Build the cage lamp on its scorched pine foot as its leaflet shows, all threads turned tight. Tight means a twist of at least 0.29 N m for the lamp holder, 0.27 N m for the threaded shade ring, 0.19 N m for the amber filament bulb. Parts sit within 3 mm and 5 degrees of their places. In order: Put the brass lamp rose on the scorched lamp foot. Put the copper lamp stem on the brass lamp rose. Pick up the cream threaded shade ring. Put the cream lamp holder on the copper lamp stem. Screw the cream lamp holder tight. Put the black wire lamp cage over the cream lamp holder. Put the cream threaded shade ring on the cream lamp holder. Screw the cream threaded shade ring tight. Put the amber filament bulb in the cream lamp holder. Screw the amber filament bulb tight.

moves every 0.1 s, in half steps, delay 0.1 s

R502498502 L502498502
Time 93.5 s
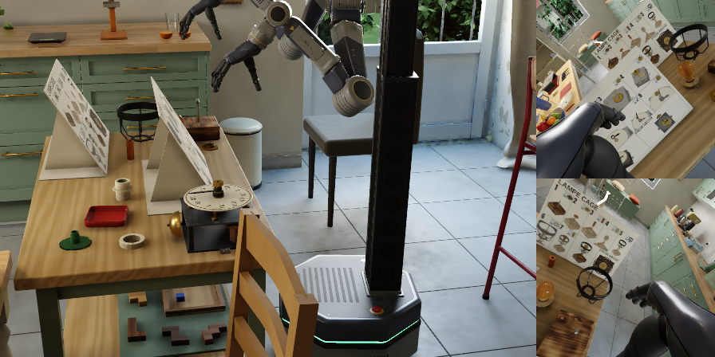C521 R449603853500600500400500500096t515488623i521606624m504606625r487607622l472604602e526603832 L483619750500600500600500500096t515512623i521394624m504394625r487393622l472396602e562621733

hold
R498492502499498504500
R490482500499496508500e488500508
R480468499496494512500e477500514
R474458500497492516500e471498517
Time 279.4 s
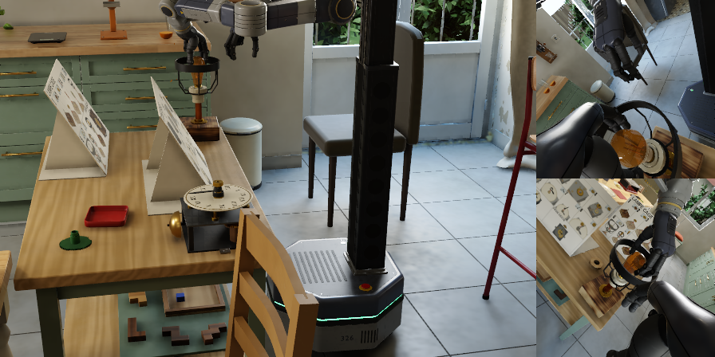C521 R483621869500600500411500454065t515507625i524586625m506586625r490540566l478539559e478554953 L445624844500600499487499401060t515491624i524416625m506416625r490459559l478460553e495575771

L504498501502402500500r500501506l500501504
L504498503502408502500e544456453
L502496502502416502500r500501505l500500502e533422473
L502498502502426500500r500500502
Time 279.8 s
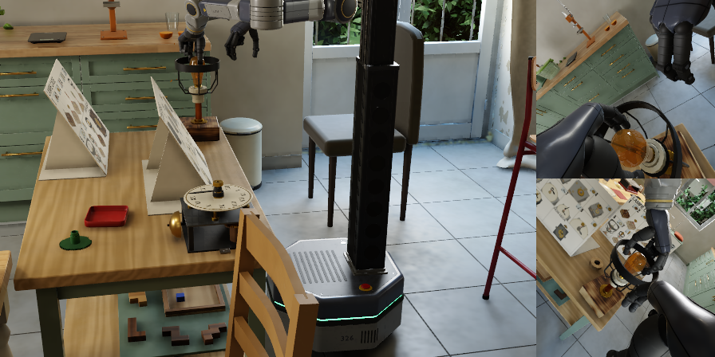C521 R484621869501600500411500454065t515507625i524586625m506586625r490540566l478539559e478554953 L446624844500600500546499411060t515491624i524416625m506415625r490460564l478460557e505564761

L502498502500434500500r500500502
L504498503500436500500l501500501e501438516
L504500501500434500500l501500501e491478515
L504500501500434500500e482516513
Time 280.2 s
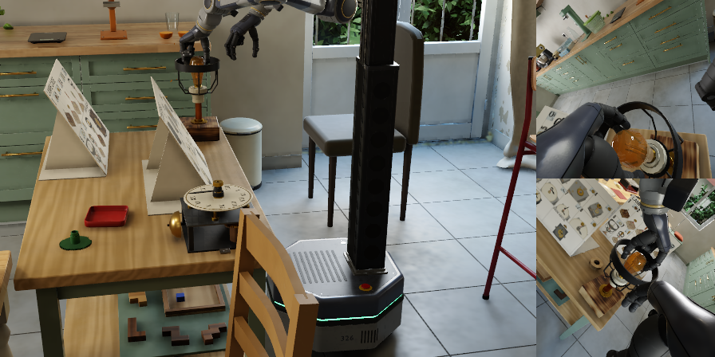C521 R484621869500600500411500454065t515507625i524586625m506586625r490540566l478539559e478554953 L446624844501600499583499445060t515491624i524416625m506415625r490460566l479460558e506551764

L502498502502432500500l500501501
L500498500500422500500
L500498500500410500500
L502498502500402500500
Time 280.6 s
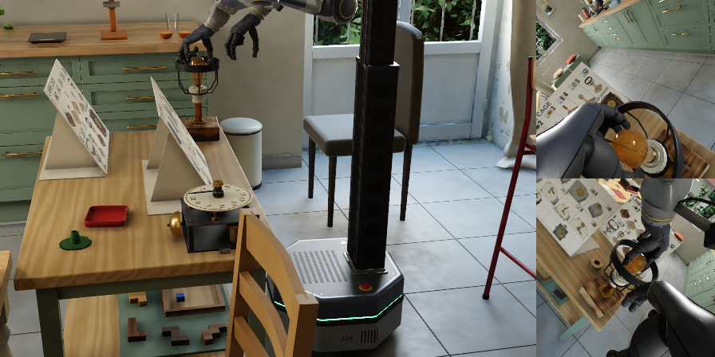C521 R484621869500600500411500454065t515507625i524586625m506586625r490540566l478539559e478554953 L446624844501600501600499501060t515491624i524416625m506415625r490460566l478461559e498552771

L502500502498400500500e445498586
L502500502498398500500
L502498500498400500500e457514588
L506500501498430498500
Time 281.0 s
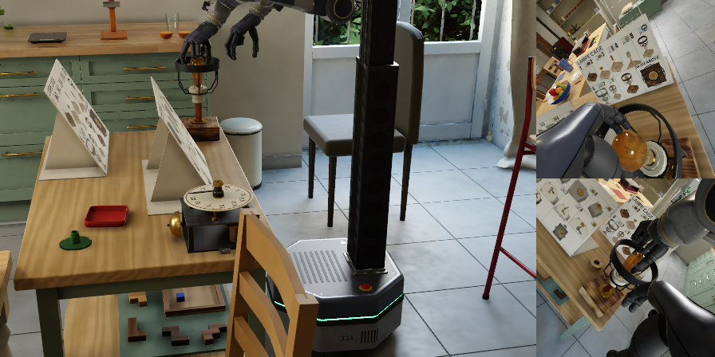C521 R483621869501600500411500454065t515507625i524586625m506586625r490540566l478539559e478554953 L445623844499600501567500574060t515491624i524416625m506415625r490460566l478461559e488554790

L506500499498470498500
hold
hold
L502500498500500500500
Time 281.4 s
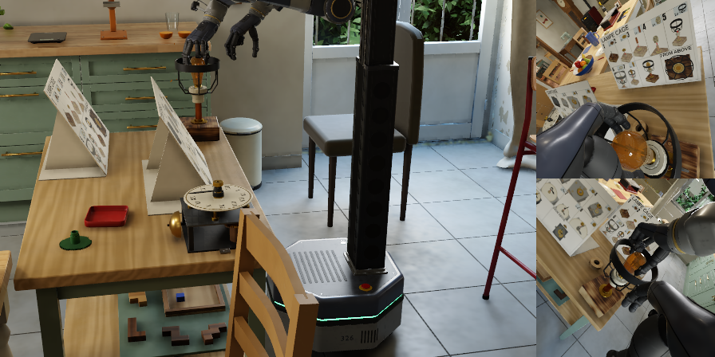C521 R484621869500600500411500454065t515507625i524586625m506586625r490540566l478539559e478554953 L446623844500600500562500578060t515491624i524416625m506415625r490460566l478461559e486555793

hold
Lt500493500i500506500m500506500
L502502500t500487500i500512500m500512500
Lt500488500i500512500m500512500
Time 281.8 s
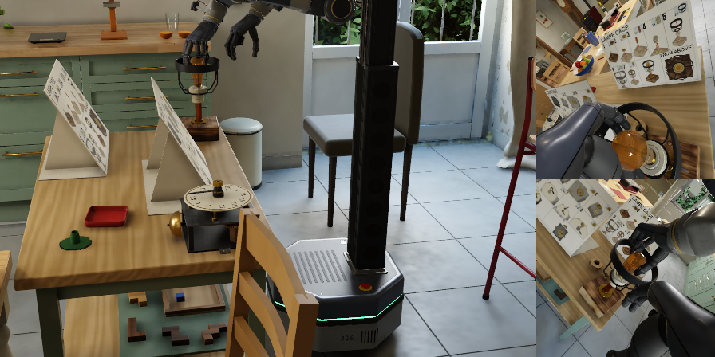C521 R483621869500600500411500454065t515507625i524586625m506586625r490540566l478539559e478554953 L446624844500600500562500578048t515486624i524422626m506422625r490460566l478461559e486555793

Lt500498500i500499500m500499500
L502502498500502500500t501490499i499501499m500500499r500500498l501499498
L502504500500506500500t501482497i499505499m500504498r500500497
L502504498500522500500i499507499m500506498l501499497
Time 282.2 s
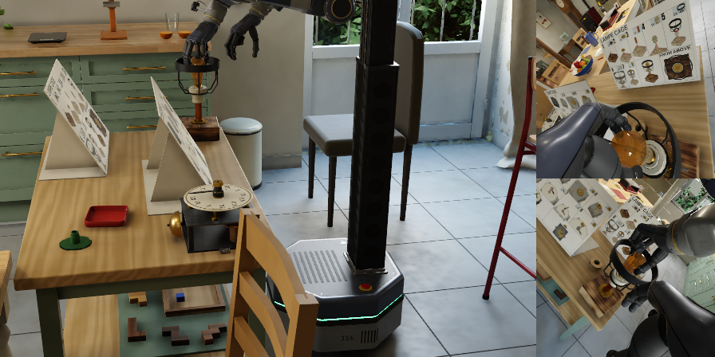C521 R484621869500600500411500454065t515507625i524586625m506586625r490540566l478539559e478554953 L446624844500600500564500577047t515484624i524421625m506422625r490460564l479460558e486555793

L501504496500560500500t501481497i499511499m500510498r500500497e520490453
L501504496500590500500r500500497l500500498
L503504496500602500500l500500498e547492413
L502506498500606500500t501480497i499509499m500508499r500500497l500500498e555496410
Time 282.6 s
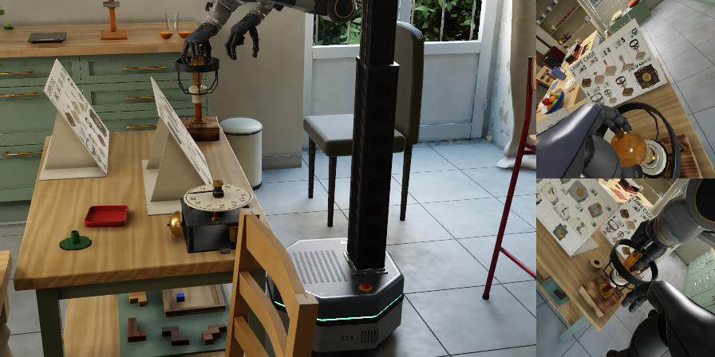C521 R484621869501600500411500454065t515507625i524586625m506586625r490540566l478539559e478554953 L446624844501600500598499519046t516484624i524423625m506423625r490460561l479460555e493552779

L502506498500604500500
L502506498500598500500r500499497l500499498e552504432
L502506498502584500500
L502504498502572500500e526518468
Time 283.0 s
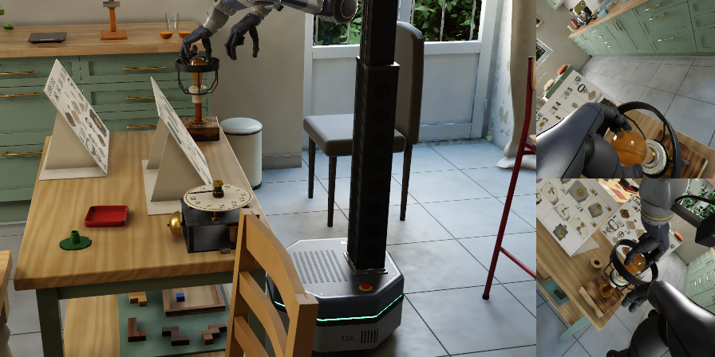C521 R484621869500600500411500454065t515507625i524586625m506586625r490540566l478539559e478554953 L446624844501600500591499458046t516484624i524422625m505423625r490459558l478459553e504553765

L502504498502566500500t499481497m501508498r500499498l500499498
L502504498502566500500
L502504498500568500500e498558489
L502506498500568500500r500498499
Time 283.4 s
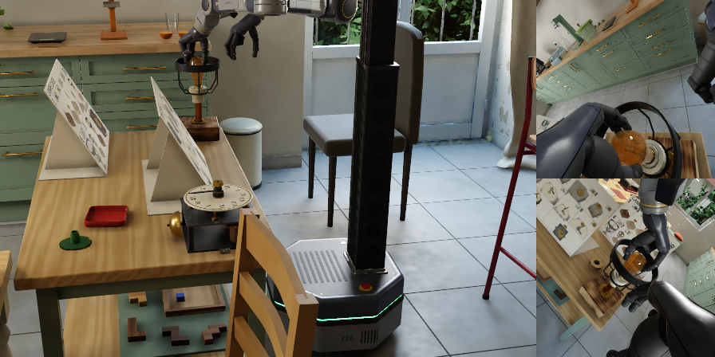C521 R484621869500600500411500454065t515507625i524586625m506586625r490540566l478539559e478554953 L446624844501600500560500420046t516484624i524422626m506422625r490458556l478458551e506562761

L502506498500578500500e479570517
L502506498500590500500
L500506498500596500500e450544555
L502506500500602500500
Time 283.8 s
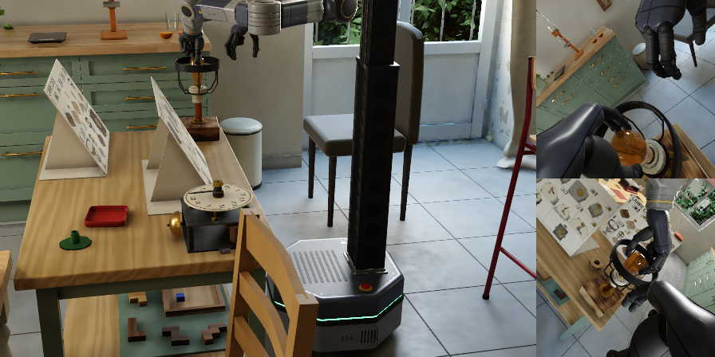C521 R484621869500600500411500454065t515507625i524586625m506586625r490540566l478539559e478554953 L446624844500600500499500400046t515483624i524422626m506422625r490457555l478458551e499574767

L502506500500606500500e439512587
L502506498500606500500
L502506500500578500500
L502504500498534500500
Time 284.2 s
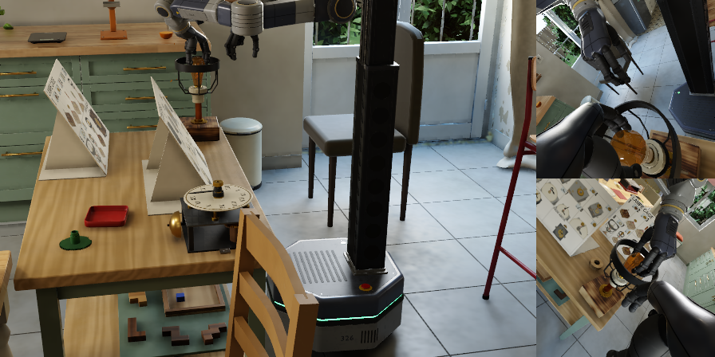C521 R483621869500600500411500454065t515507625i524586625m506586625r490540566l478539559e478554953 L446624844500600500432500426046t515483624i524422626m506422625r490457555l478458551e488576784

hold
L504504499500502500500
hold
Lt501483497
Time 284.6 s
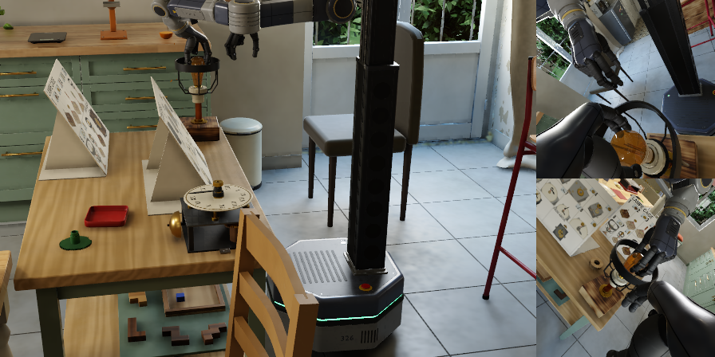C521 R484621869500600500411500454065t515507625i524586625m506586625r490540566l478539559e478554953 L446624844500600500431500427046t515484624i524422626m506422625r490457555l478458551e487575785

Lt500492499i500505499m500504499
L502502500t500501500i500499500m500499500
L502500498500490500500t500501500i500498500m500498500e501496494
L502498498500476500500t500502500i500497500m500497500e512496476
L502498498500450500500t500503500i500496500m500496500
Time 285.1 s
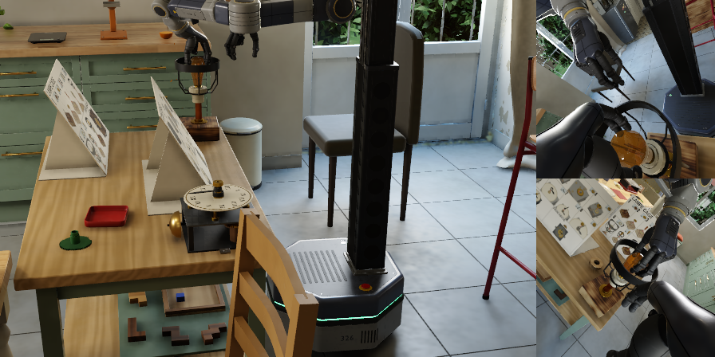C521 R483621869501600500411500454065t515507625i524586625m506586625r490540566l478539559e478554953 L446624844500600500442500418052t514486624i524419625m506419625r490457555l478458551e489575783

L502498500500420500500t501506500i500495500m500495500r500502502l500501502e540504430
L502496498500404500500i499497500m500497500r500501504l500501503
L504496499500400502500t500503500m500499500r500502507l501502506e555484426
L504498501502404502500l501501504
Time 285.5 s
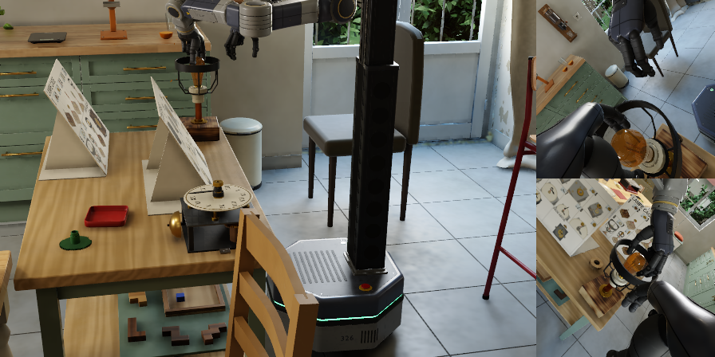C521 R484621869501600500411500454065t515507625i524586625m506586625r490540566l478539559e478554953 L446624844500600499510499401061t515491624i523415625m506415625r490459561l478460555e499574767

L504498503502410502500r500500504l500500502e539446460
L502496502502418500500r500500502l500500502e528416480
L502498502502426500500r500500502
L502500500500434500500t500499500
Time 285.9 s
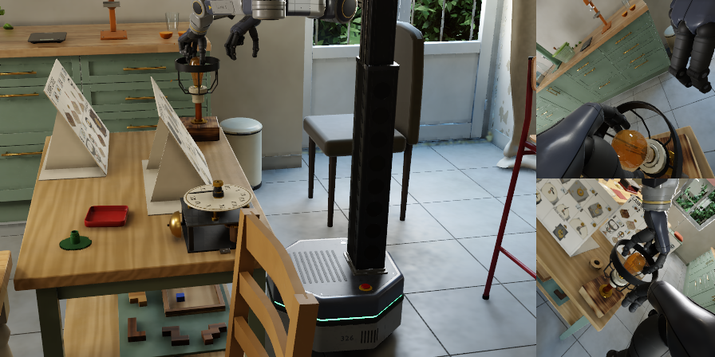C521 R484621869501600500411500454065t515507625i524586625m506586625r490540566l478539559e478554953 L446624844501600500565499424061t515491624i523415625m506415625r490459564l478460558e506558761

L504498501500438500500r500500502l500500501e499448518
L504498501500436500500r500501501l500500501e489490514
L504498503500434500500r500501501e480520513
L500498502502432500500
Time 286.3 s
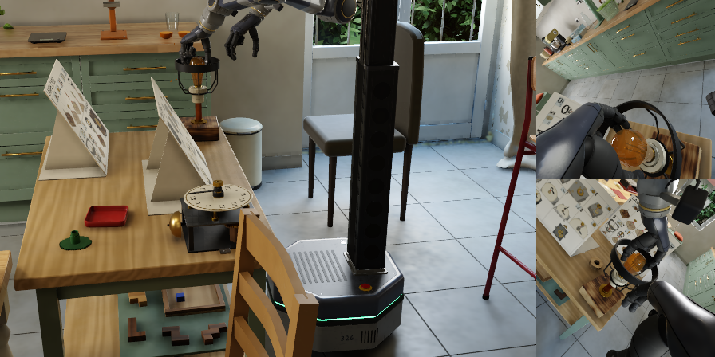C521 R484621869500600500411500454065t515507625i524586625m506586625r490540566l478539559e478554953 L446624844501600500590499457060t515491624i523415625m506415625r490460566l478460559e504553764

L500498500500422500500l501501501
L502498500498410500500
L502498502500402502500e447492576
L502498502500400502500
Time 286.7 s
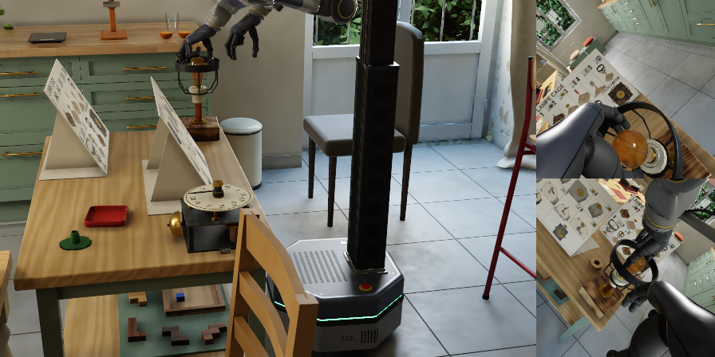C521 R484621869500600500411500454065t515507625i524586625m506586625r490540566l478539559e478554953 L446624844500600501598500522060t515491624i523415625m506415625r490460566l479461560e495552776

L502500500498400500500e451508589
L504500501498402498500
L504500501498432498500
L504500501498472498500
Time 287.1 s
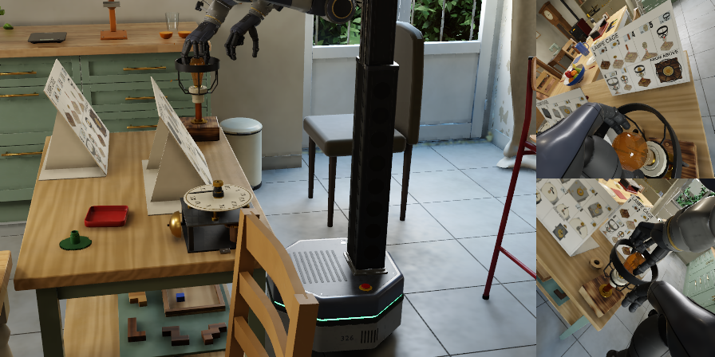C521 R483621869501600500411500454065t515507625i524586625m506586625r490540566l478539559e478554953 L445624844499600500564500577060t515491624i523415625m506415625r490460566l479461560e487555793

hold
L505500497
Lt500498500i500502500m500502500
Lt500489500i500511500m500511500
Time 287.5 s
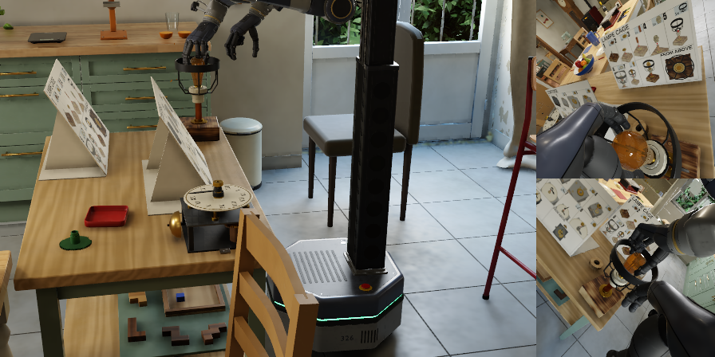C521 R484621869500600500411500454065t515507625i524586625m506586625r490540566l478539559e478554953 L446624844500600500562500579059t515490624i523416625m506416625r490460566l479461560e486555793

L502502500t500488500i500512500m500512500
Lt500499500i500501500m500501500
Lt501493499i500500499m500500499r500500499l500500499
L502504500500506500500t502485497i499504499m500504498r500500497l500500497
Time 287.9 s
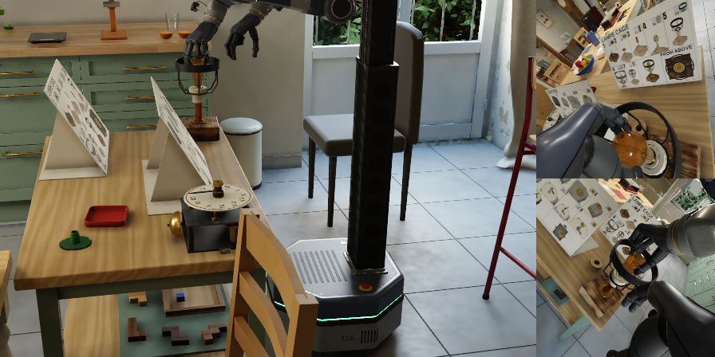C521 R484621869500600500411500454065t515507625i524586625m506586625r490540566l478539559e478554953 L446624844500600500562500579049t515486625i524421625m506421625r490460566l479461559e486555794

L502504498500514500500t502479496i499509499m500508498l501500497
L500504498502544500500t501481497m500508498r500500497e516488464
L500506498502580500500t501479496i499512498m500511498r500500497l501499497
L501508496500600500500e542490416
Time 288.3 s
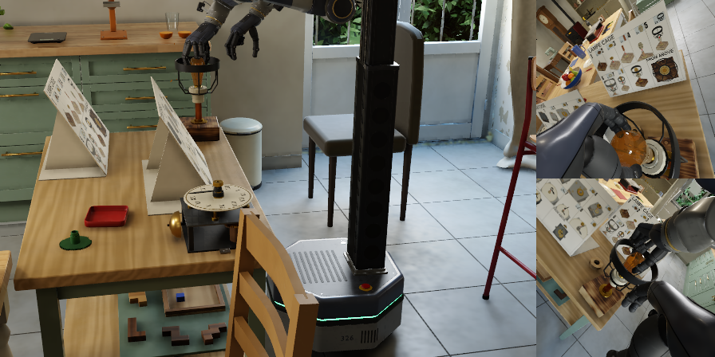C521 R484621869500600500411500454065t515507625i524586625m506586625r490540566l478539559e478554953 L446624844500600500589500545046t515484624i523423625m506423624r491460561l480461555e490553785

L500508498500604500500t502478496r500500497l500500498e552494409
L502508498500604500500i500510499r499500497l500500498e555506416
L504508499500602500500e552508430
L504508499500590500500e543502448
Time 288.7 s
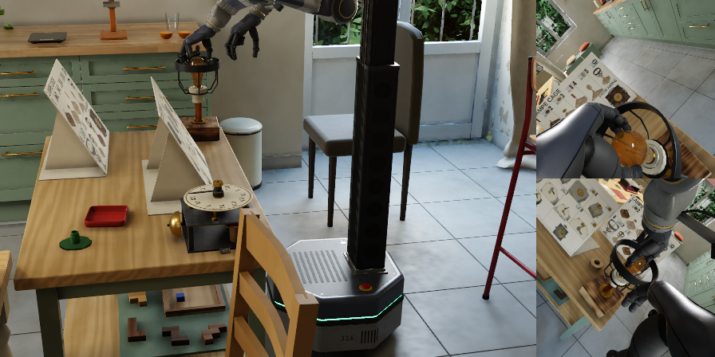C521 R484621869500600500411500454065t515507625i524586625m506586625r490540566l478539559e478554953 L446625844500600500596499471046t515484624i524423625m506423625r490460558l479460553e501552768

L502508498502576500500t501478496r500499498l500499499e530512464
L502508498502568500500
L502508498500566500500
L502508500500566500500r500499499l500499499e501584480
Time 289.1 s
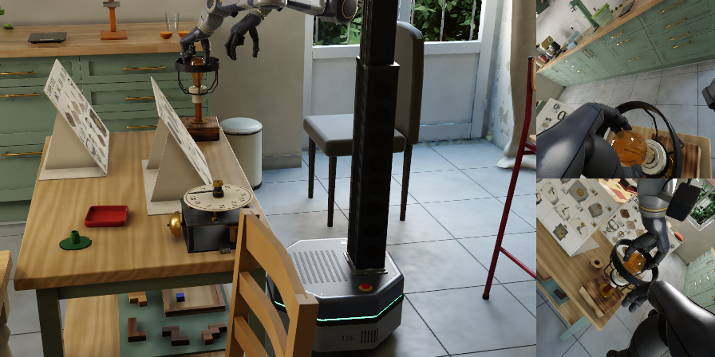C521 R484621869500600500411500454065t515507625i524586625m506586625r490540566l478539559e478554953 L446625844500600500568500427046t515484624i524423625m506423625r490459557l479459552e506557762

L502508498500568500500e493598493
L502508498500572498500e487582506
L502508498500582498500r500498499e473562526
L502508498500592500500
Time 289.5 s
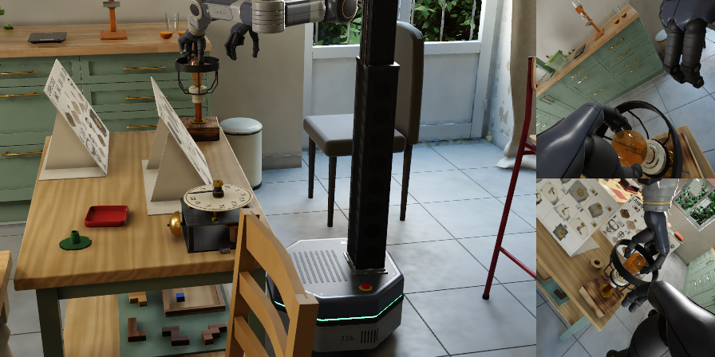C521 R484621869500600500411500454065t515507625i524586625m506586625r490540566l478539559e478554953 L446625844500600500526500403046t515484624i524423625m506423625r490458556l478459551e503574763

L502508498500598500500
L502508498498602500500e443512578
L504510499498606500500e438494593
L504508499500596500500e448494591
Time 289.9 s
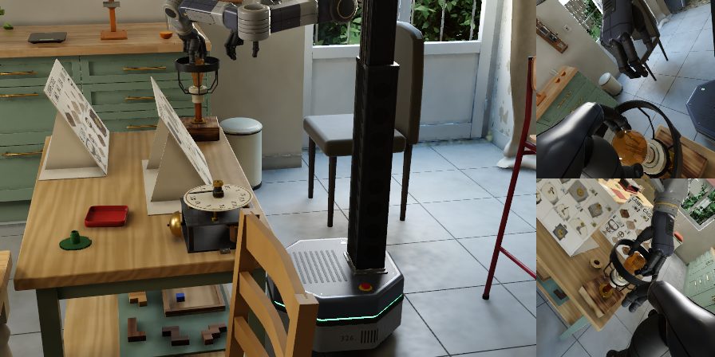C521 R483621869500600500411500454065t515507625i524586625m506586625r490540566l478539559e478554953 L445625845500600500445500417046t519484624i523422625m506424625r490457556l478458551e491577778

L505508497500558498500t496479496i499512498e470496560
L505508497498522500500t493479495
Lt490479495m501508498
hold
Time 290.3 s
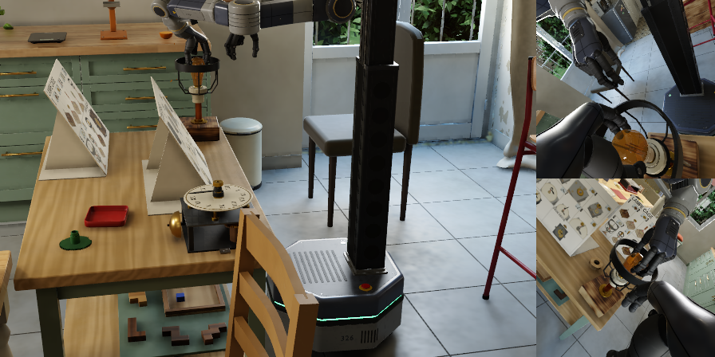C521 R484621869500600500411500454065t515507625i524586625m506586625r490540566l478539559e478554953 L445625845500600500432500426045t521483624i523422625m505424624r490457556l478458551e487576785

L505506497t495486498i500508499m501506499
L505502497t498496500i500503500m500502500
L505494497t500501500i500499500m500499500
L505478497t500502500i500498500m500498500
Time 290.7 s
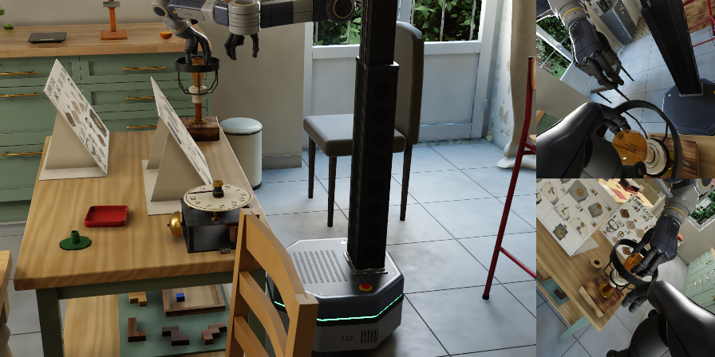C521 R483621869501600500411500454065t515507625i524586625m506586625r490540566l478539559e478554953 L446624844500600500432500427047t521484624i523421625m505423625r490457556l478458551e487576785

L505458497t500503500i500497500m500497500
L504440499t500505500i500495500m500496500
L507436497500500500500t497505500m501495500r500501502l501502503
L517446485500494500500t496504500i501498500m501496500r500502506l501502506e512474478
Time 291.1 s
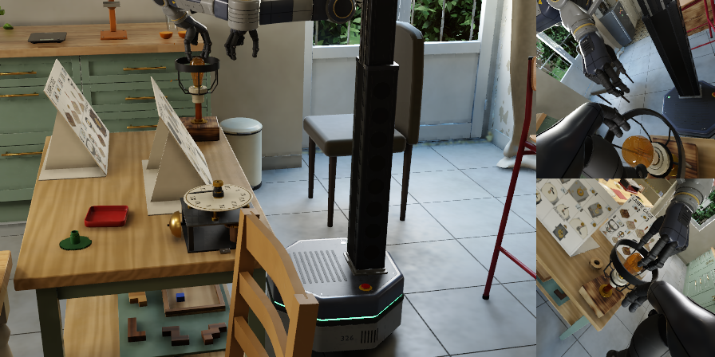C521 R484621869500600500411500454065t515507625i524586625m506586625r490540566l478539559e478554953 L446613844500600500432500427056t521489624i523417625m505419625r490457556l478459552e487571785

L534462467500486500500t495502500r500502505e525482449
L555472452500476500500r500503504l500500502e546494420
L571478449500470498500r500502503l500500502e562502409
L575484462502468498500t499500500r500501503e569502414
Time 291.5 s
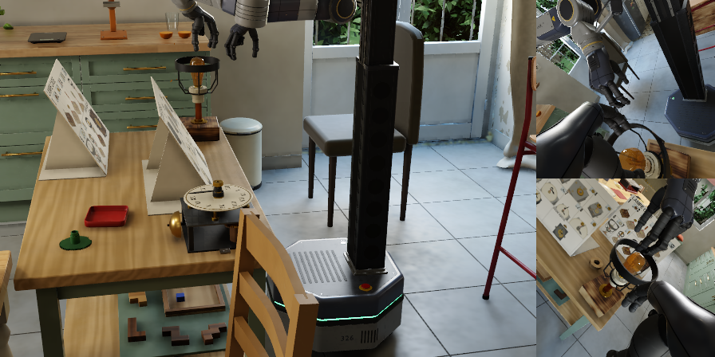C521 R483621869501600500411500454065t515507625i524586625m506586625r490540566l478539559e478554953 L457606835500600499445499417059t516491624i524416625m506416625r491461563l479461557e497569769

L572492480502466500500m501499500
L571498500500466500500l500500502
L568504517500468498500r500499501
L563508535500468498500e539498470
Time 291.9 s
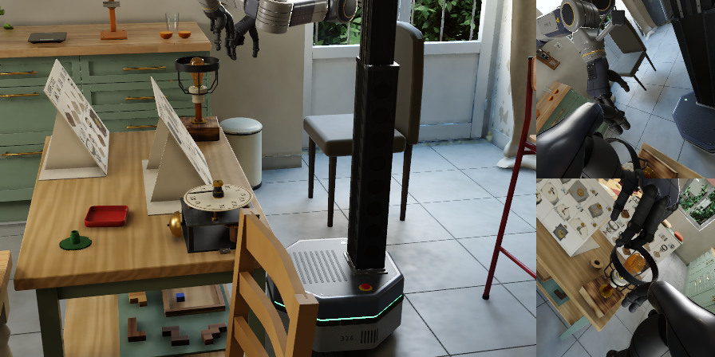C521 R484621869501600500411500454065t515507625i524586625m506586625r490540566l478539559e478554953 L474606835500600500471500404059t516491624i524416625m507416625r491460565l479461559e511570755

L561512549500468500500r500499501e530488479
L555520560500470500500e512492492
L546526564502474500500e498492502
L530528550502482500500
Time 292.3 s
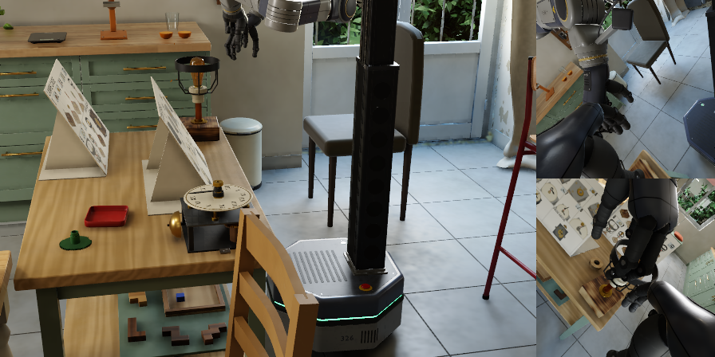C521 R484621869500600500411500454065t515507625i524586625m506586625r490540566l478539559e478554953 L484610846500600500490500400059t515491624i524416625m507416625r491460566l479461560e514567753

L515524529500490500500
L506512513m500500501
hold
hold
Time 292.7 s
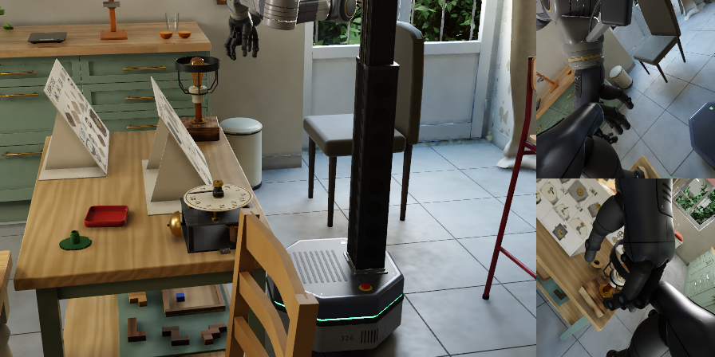C521 R483621869501600500411500454065t515507625i524586625m506586625r490540566l478539559e478554953 L486613850500600500495500400059t515491624i524416625m507416626r491460566l479461560e513567754

Lm499500500
L502500500500498500500
hold
hold
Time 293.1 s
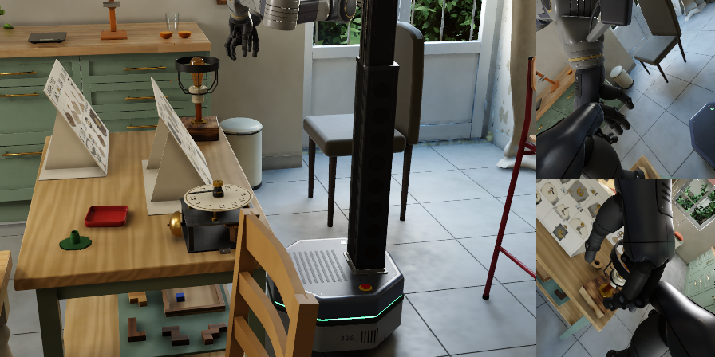C521 R483621869501600500411501454065t515507625i524586625m506586625r490540566l478539559e478554953 L486613850500600500495500400059t515491624i524416625m506416626r491460566l479461560e513567754

hold
hold
hold
Lm500499499
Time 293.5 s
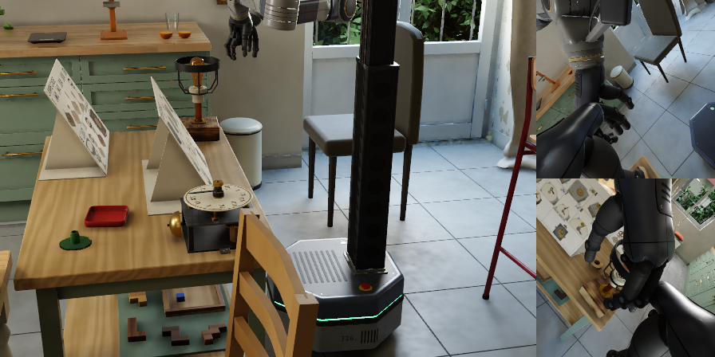C521 R483621869501600500411501454065t515507625i524586625m506586625r490540566l478539559e478554953 L486613849500600500495500400059t516491624i524416625m506416626r491460566l479461560e513567754

hold
hold
hold
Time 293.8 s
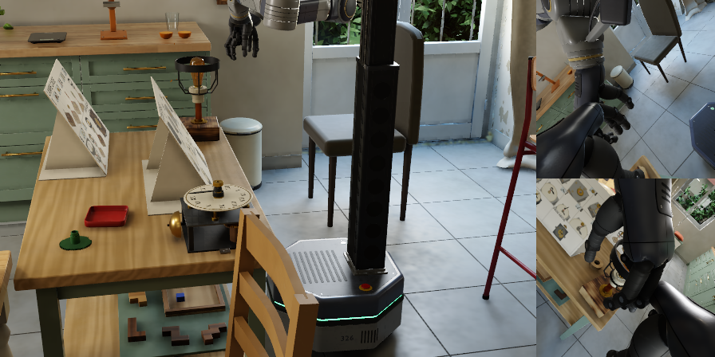C521 R483621869501600500411501454065t515507625i524586625m506586625r490540566l478539559e478554953 L486613849500600500495500400059t515491624i524416625m506416625r491460566l479461560e513567754

hold
hold
Lm500499501
hold
hold
Lm499500500
hold
Lm499501500
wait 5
Lm500500499
hold
hold
Lm500499500
done
